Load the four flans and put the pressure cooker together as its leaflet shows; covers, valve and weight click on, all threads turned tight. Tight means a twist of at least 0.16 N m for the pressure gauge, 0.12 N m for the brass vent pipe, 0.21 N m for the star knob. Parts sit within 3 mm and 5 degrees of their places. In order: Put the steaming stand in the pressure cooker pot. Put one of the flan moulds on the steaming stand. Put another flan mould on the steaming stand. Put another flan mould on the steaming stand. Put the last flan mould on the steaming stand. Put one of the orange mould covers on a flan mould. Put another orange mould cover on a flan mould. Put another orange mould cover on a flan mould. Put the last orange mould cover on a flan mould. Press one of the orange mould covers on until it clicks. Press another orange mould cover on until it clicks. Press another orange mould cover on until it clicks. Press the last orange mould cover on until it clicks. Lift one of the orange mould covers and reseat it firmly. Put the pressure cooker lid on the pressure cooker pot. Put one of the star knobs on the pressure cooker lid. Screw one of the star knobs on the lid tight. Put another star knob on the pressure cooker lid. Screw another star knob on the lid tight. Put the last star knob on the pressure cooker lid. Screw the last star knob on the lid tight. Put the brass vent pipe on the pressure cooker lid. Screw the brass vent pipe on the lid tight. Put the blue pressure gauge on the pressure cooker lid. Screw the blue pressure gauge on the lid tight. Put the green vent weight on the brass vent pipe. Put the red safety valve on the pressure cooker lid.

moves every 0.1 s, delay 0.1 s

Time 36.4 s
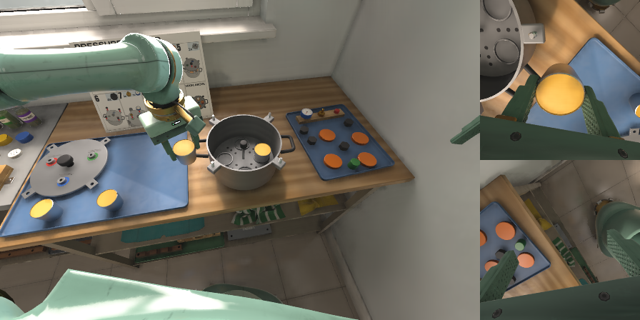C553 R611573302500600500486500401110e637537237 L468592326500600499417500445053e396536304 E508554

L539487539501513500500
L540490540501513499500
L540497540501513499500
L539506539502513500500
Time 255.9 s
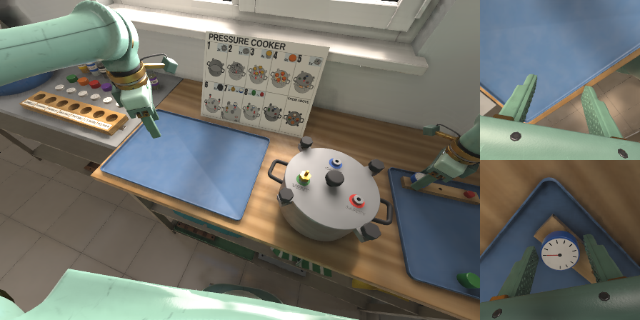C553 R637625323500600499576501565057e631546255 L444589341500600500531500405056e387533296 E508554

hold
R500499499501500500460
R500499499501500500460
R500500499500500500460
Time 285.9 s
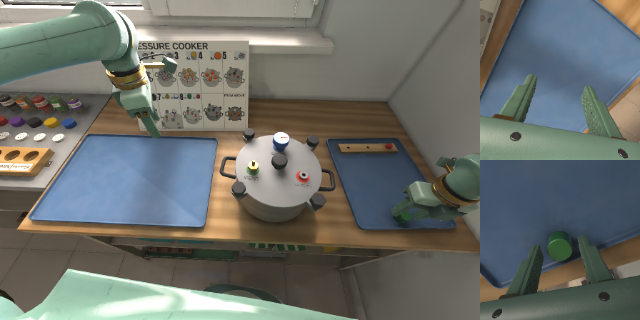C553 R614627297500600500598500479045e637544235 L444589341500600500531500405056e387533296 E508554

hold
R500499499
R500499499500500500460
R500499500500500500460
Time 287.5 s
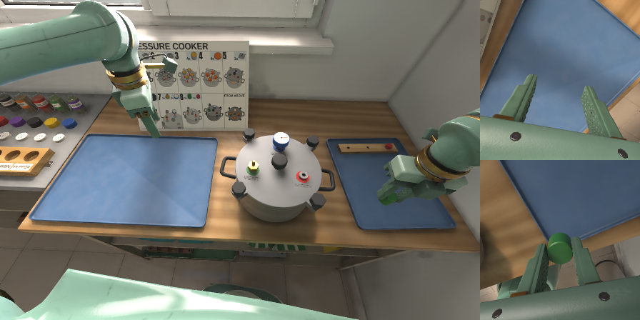C553 R589605302501600500598500479029e635542244 L444589341500600500531500405056e387533296 E508554

R444481509
R444481510500499501500
R444481510
R444480509
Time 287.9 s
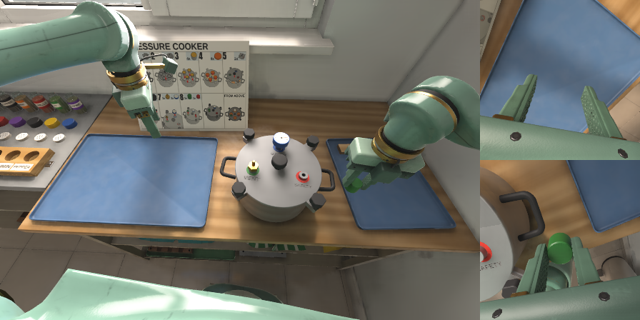C553 R565597306500600500598500479029e627541264 L444589341500600500531500405056e387533296 E508554

R445480509
R445481509
R444482510
R444483510
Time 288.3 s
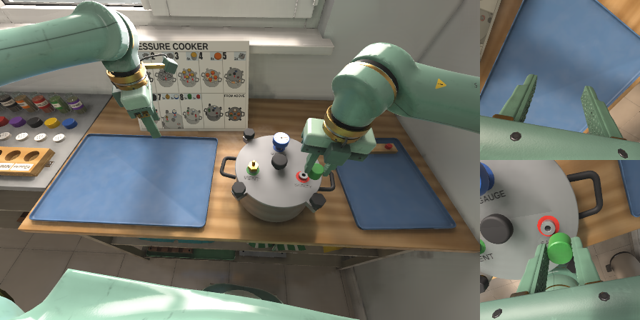C553 R541589310500600500598500479029e611539283 L444589341500600500531500405056e387533296 E508554

R444484510500500501500
R446489509
R449495508
R464504506
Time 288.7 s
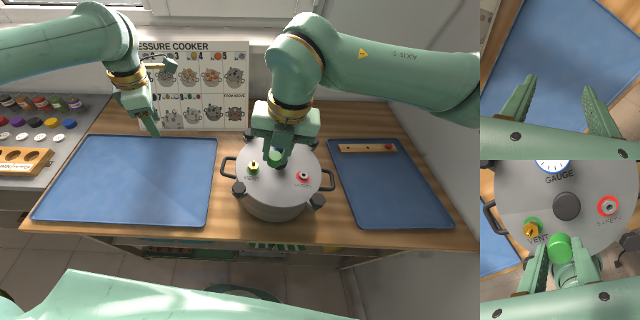C553 R517584315500600500598500479029e589536296 L444589341500600500531500405056e387533296 E508554

R480511504
R494509502
R499504500500500500500
hold
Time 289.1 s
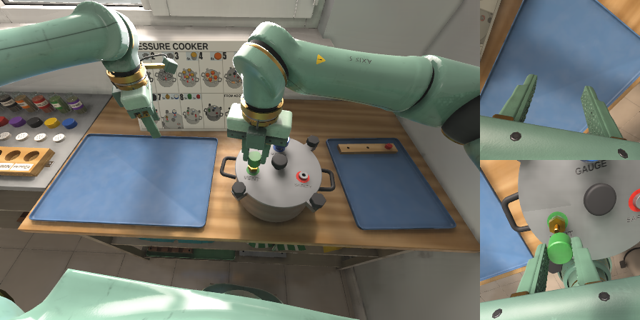C553 R509587316500600500598500479029e579537299 L444589341500600500531500405056e387533296 E508554

hold
R501502506
R502505512
R501506509
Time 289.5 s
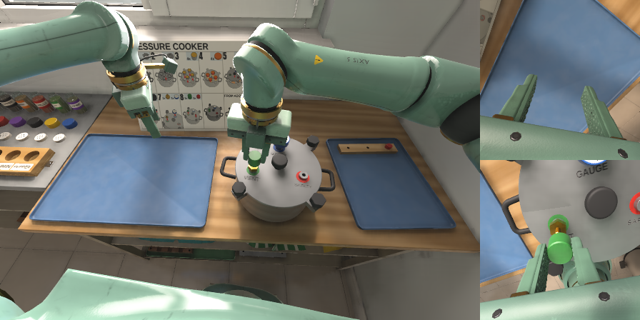C553 R509588318500600500598500479029e579538299 L444589341500600500531500405056e387533297 E508554

R500506502
R500506499
R500505499
R500503500
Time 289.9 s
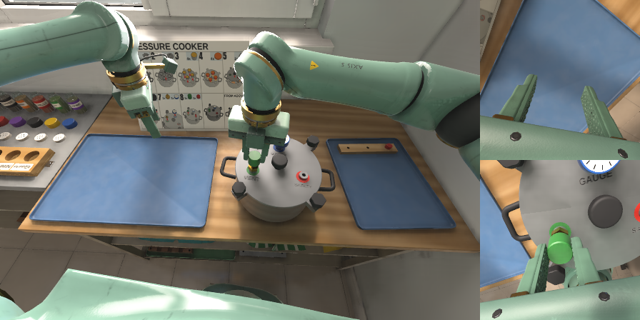C553 R510591320500600500598500479029e579539299 L444589341500600500531500405056e387533297 E508554

hold
hold
R501503500
R501506500
R500508500
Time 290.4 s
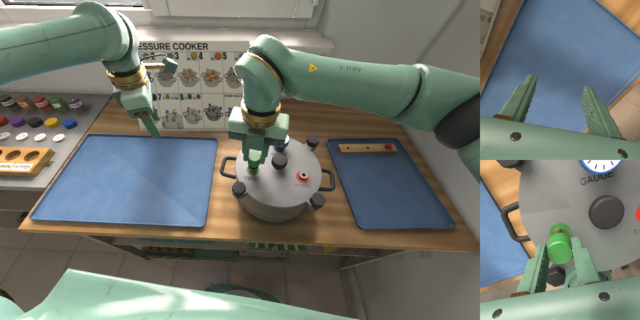C553 R510592320500600500598500479029e579540299 L444589341500600500531500405056e387533297 E508554

R500507500
R500510500
R500512500
R501512500
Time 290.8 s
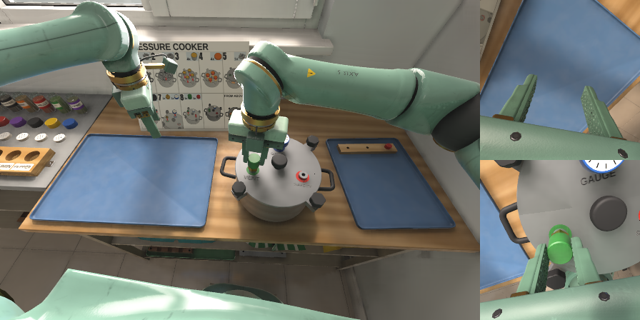C553 R509593320500600500598500479029e579541299 L444589341500600500531500405056e387533297 E508554

hold
hold
hold
R501503500
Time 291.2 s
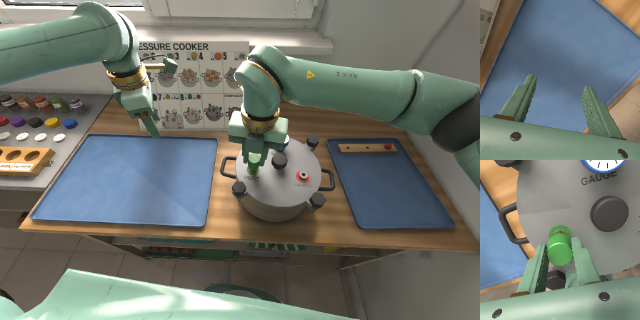C553 R510594320500600500598500479029e579541299 L444589341500600500531500405056e387533297 E508554

R501497500
R501496500
hold
hold
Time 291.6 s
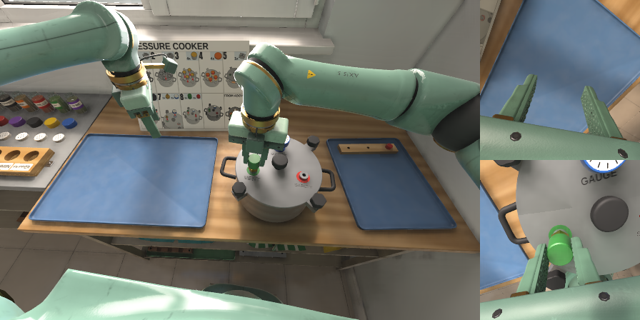C553 R510594319500600500598500479029e579541299 L444589341500600500531500405056e387533296 E508554

hold
R501496500500500500515
hold
hold
hold
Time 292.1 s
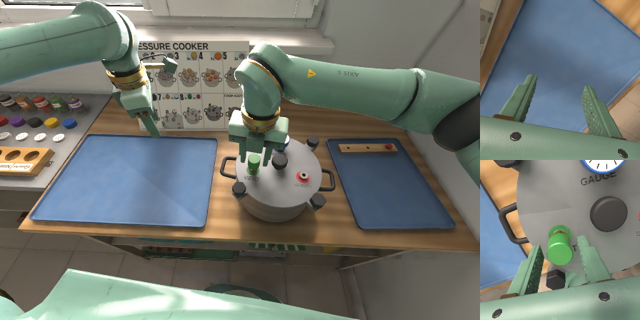C553 R510593320500600500598500479044e579541299 L444589341500600500531500405056e387533296 E508554

R500497500
R500485500
R502472499500501500500
R515467496500504500500
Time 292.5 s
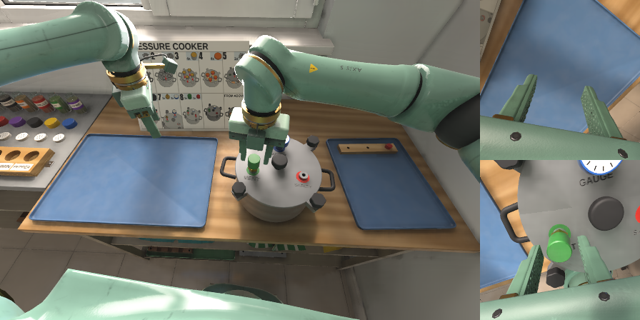C553 R510590320500600500598500479044e579539299 L444589341500600500531500405056e387533296 E508554

R531469495500507500500
R546480493500509500500
R555491492500510500500
R557502491499510500500
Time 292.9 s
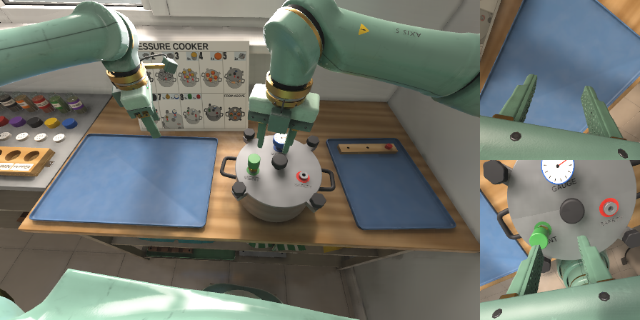C553 R522578318500600501596500470044e590532295 L444589341500600500531500405056e387533296 E508554

R552511491499509499500
R536518494499508499500
R518521497500506499500
R506514498
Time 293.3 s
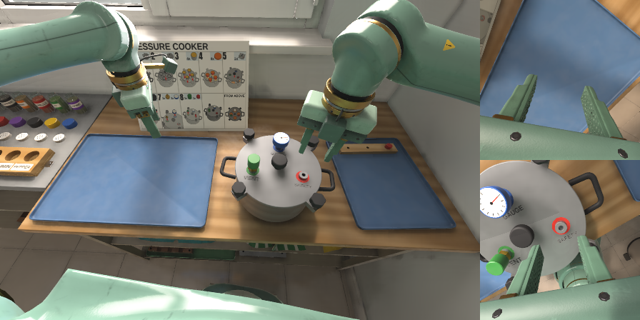C553 R542582315499600500591501458044e608534285 L444589341500600500531500405056e386533297 E508554

R501505499
hold
hold
hold
B500499508
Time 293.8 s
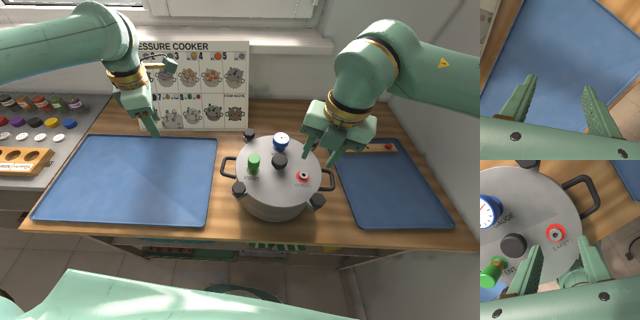C553 R544585315500600500590500456044e609537284 L444589341500600500531500405056e387533296 E508554

B500497523
B499495539
B499493552
B499492561
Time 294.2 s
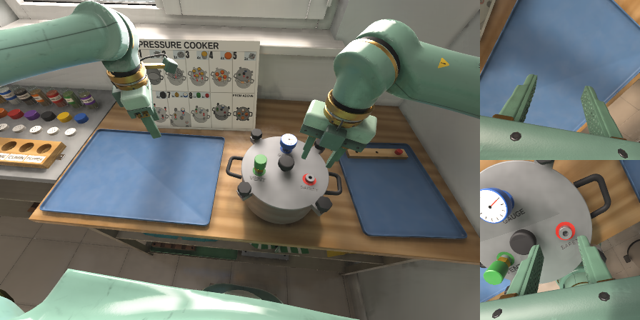C553 R544585314500600500590500456044e609536284 L444589341500600500531500405056e387533296 E508554

B499491567
B498491569
B498491566
B499492559
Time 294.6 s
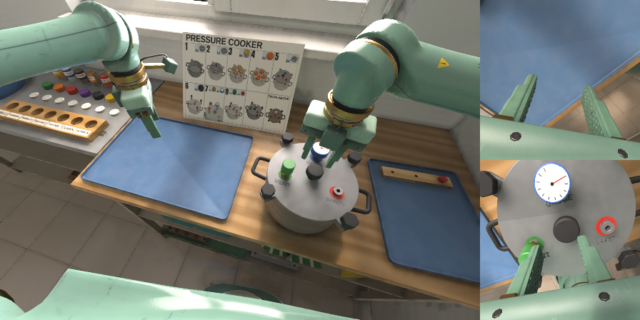C553 R544585314500600500590500456044e609536284 L444589341500600500531500405056e387533296 E508554

B499494549
R501500500 B500496535
B500497518
hold
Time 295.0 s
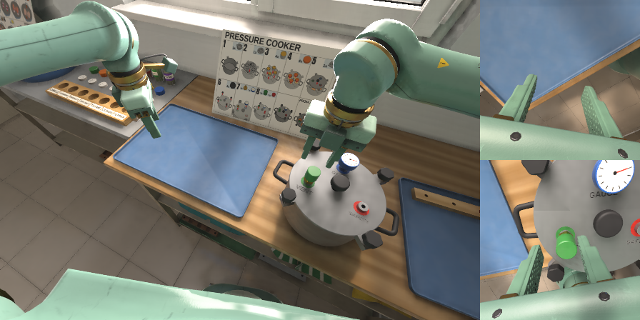C553 R544585315501600500590500456044e609536284 L444589341500600500531500405056e387533296 E508554

hold
hold
hold
hold
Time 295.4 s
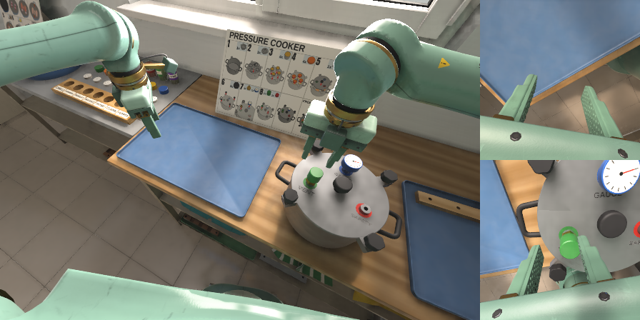C553 R544585315500600500590500456044e609536284 L444589341500600500531500405056e387533296 E508554

hold
R515501497500502500492
R531502495500503500500
R546503493500504500500
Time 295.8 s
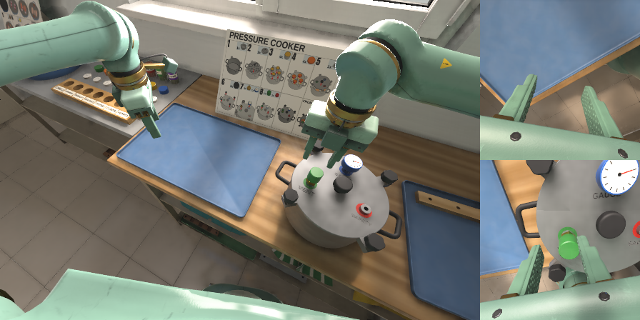C553 R547586314500600500589500455036e611537282 L444589341500600500531500405056e387533296 E508554

R554504491500506500500
R558505491500507500500
R560505491500506499500
R560504491500506499500
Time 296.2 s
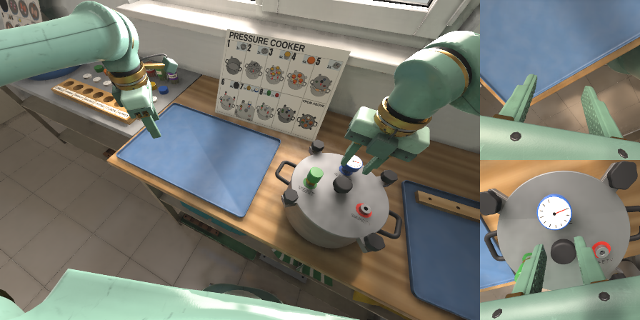C553 R568588311500600500585501447036e625537266 L444589341500600500531500405056e387533296 E508554

R560504491500506499500
R560504491500506499500
R559504491500506500500
R559505491500507500500
